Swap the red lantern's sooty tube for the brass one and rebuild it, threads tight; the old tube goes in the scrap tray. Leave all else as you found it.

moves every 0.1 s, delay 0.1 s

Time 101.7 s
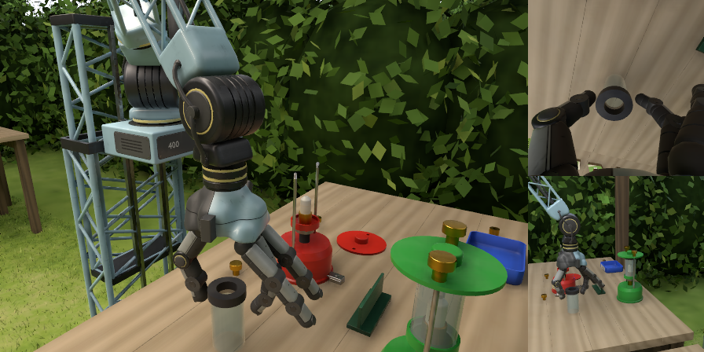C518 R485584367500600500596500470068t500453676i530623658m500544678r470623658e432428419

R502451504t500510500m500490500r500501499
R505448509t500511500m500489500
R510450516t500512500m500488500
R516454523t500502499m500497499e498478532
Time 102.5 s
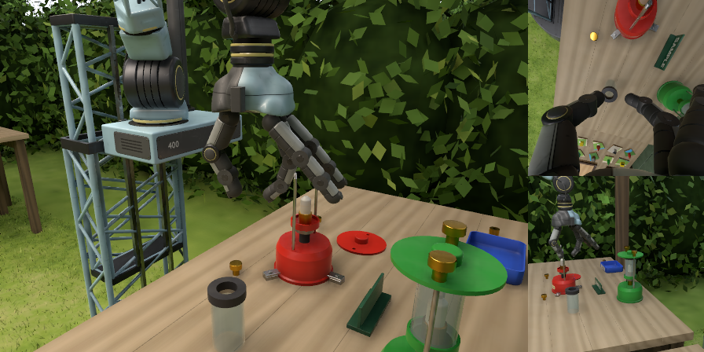C518 R496546384500600499595499470034t500469676i530625657m500526678r470625657e430408446

R529491545t500506499i500498502m500491498r500498502
R530498546t500500501i500502498m500499500r500501499
R530505545t500504499i500501499m500495499r500500499
R529513543t500500501i500502498m500505501r500502498e513501501
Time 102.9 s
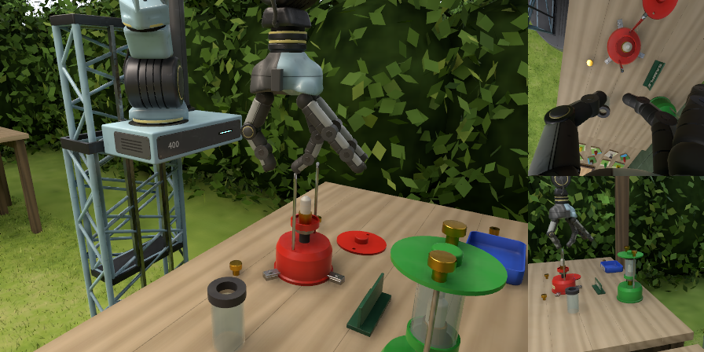C518 R509543404500600499595500470027t500471676i530623659m500522677r470623659e435403458

R524522537i500503497m500504501r500504497
R518529528t500499500r500503497
R512528518r500502498
R506523509r500501499
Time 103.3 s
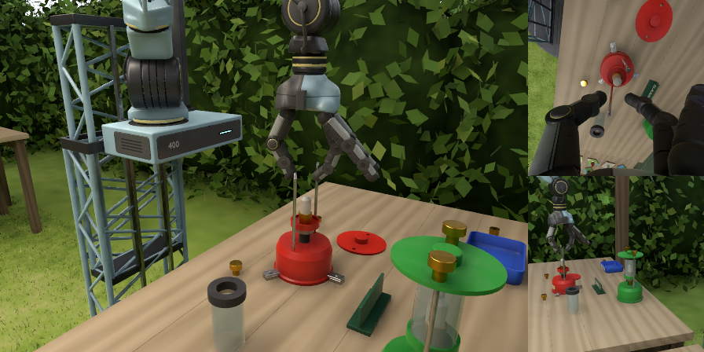C518 R519553418500600500595500470030t500472676i530622659m500526678r470624658e442404456

R501516502
R500510500
R500505500
hold
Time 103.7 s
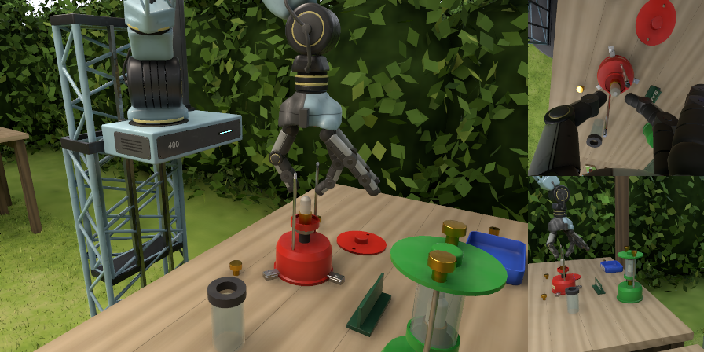C518 R520560419500600500595500470031t500472676i530622659m500526678r470624657e446407451

hold
hold
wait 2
R499506500
R499512500500499500500
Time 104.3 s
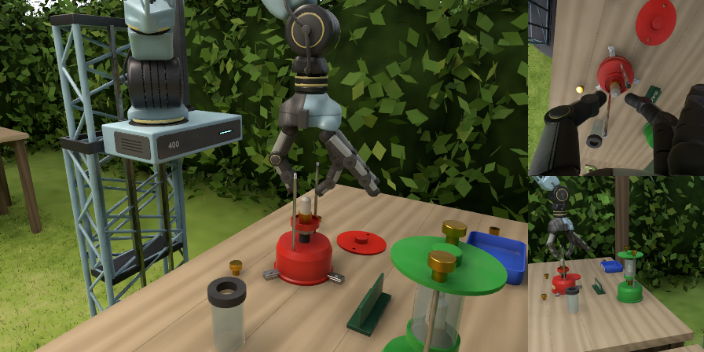C518 R520560420500600500595500470031t500472676i530622659m500526678r470624657e446407451

R500515500
R500513500t500501500i500502498m500499500
R500509500t500504500m500495500
R500506500
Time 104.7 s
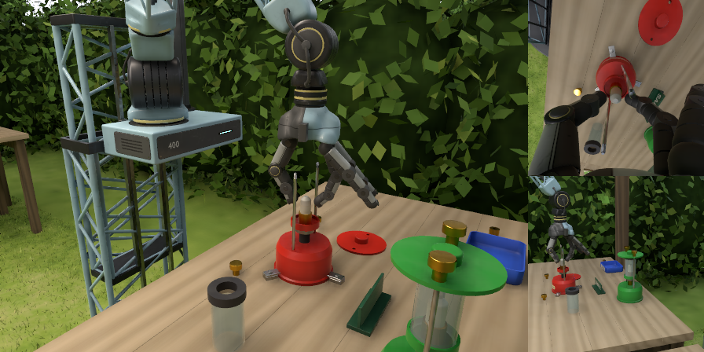C518 R520566420500600500596500471030t500472676i530622660m500525678r470625657e449409448

Rt500504500i500503497m500495500
R500501501t500504500m500495500
Rt500504500m500495500
Rt500504500m500495500
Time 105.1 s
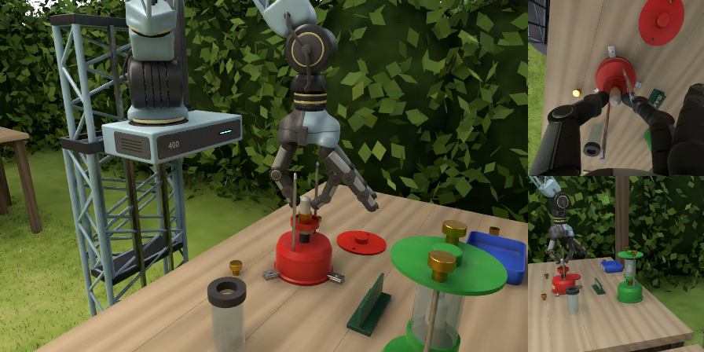C518 R520567420500600500596500471019t500477676i530621661m500519678r470625657e450410447

R500498500t500501500m500498499r500499501
R500490500i500502498m500498498r500496503
R500480500i500501499r500494505
R500467500500499500500t500502499i500500499m500496499r500494505
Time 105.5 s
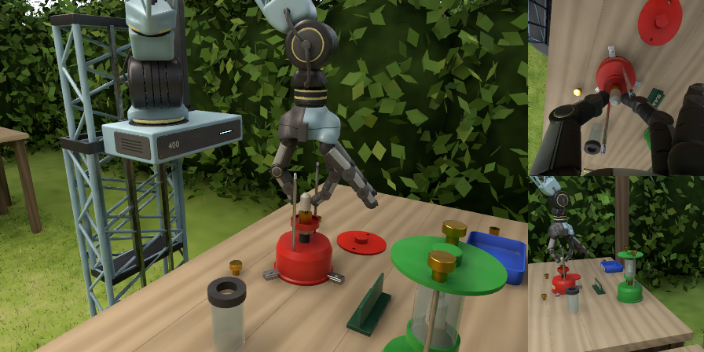C518 R520564420500600500596500471018t500477676i530620661m500518678r470622659e449409448

R500458501500497500500i500501499r500496504
R501454507500493500500
R502455513500490501500e483486530
R504466519501487501500i500503497m500497499r500501499e488489525
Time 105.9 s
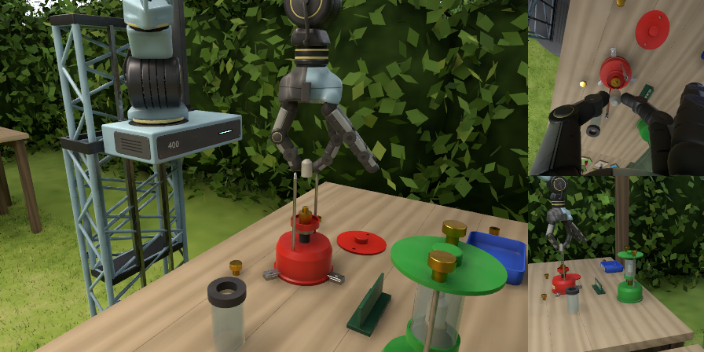C518 R520546422501600499598499479018t500477676i530617664m500518678r470618663e442403460

R505480524501485500500e494492521
R507498531501482500500
R507512537500480500500
R507527536500480500500
